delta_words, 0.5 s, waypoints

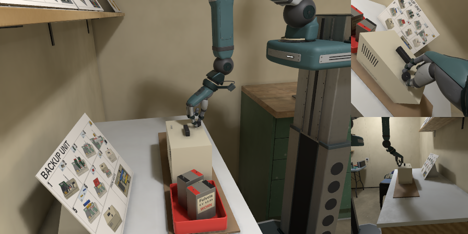R 66 402 1020, 0 100 2, -95 0 -30, 1, tips 3 36 124, 29 59 125, 7 45 70. Camera 587, -2 35 94, 100 5 0

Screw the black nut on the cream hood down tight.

R right 0 tipaway 0 close 1t513506498i492491496m500500499
